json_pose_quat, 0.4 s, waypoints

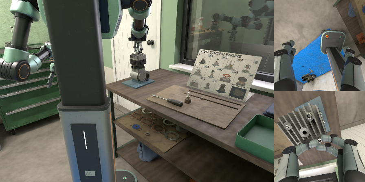R 678 -231 236, 0 0 -100, 90 44 0, 0, tips 0 -10 130, 12 11 132, -12 -2 127. L 277 254 132, 0 0 -100, 0 -100 0, 126, tips 0 75 145, 12 -74 147, -12 -74 147. Base. Camera -784 -250 540, 92 3 -40, 2 -100 -2
{"right": {"position": [0.678, -0.231, 0.236], "rotation": [0.001, 0.528, 0.849, 0.000], "gripper": 0.000, "thumb": [0.000, -0.010, 0.130], "index": [0.012, 0.011, 0.132], "middle": [-0.012, -0.002, 0.127]}, "left": {"position": [0.277, 0.254, 0.132], "rotation": [0.002, 1.000, -0.001, -0.001], "gripper": 0.126, "thumb": [0.000, 0.075, 0.145], "index": [0.012, -0.074, 0.147], "middle": [-0.012, -0.074, 0.147]}, "base": [0.000, 0.000, 0.000]}

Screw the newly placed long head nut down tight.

{"right": {"position": [0.673, -0.229, 0.236], "rotation": [0.003, 0.859, 0.512, 0.004], "thumb": [0.000, 0.008, 0.116], "index": [0.012, -0.010, 0.118], "middle": [-0.012, -0.009, 0.121]}, "left": {"rotation": [0.003, 1.000, -0.001, -0.001]}}
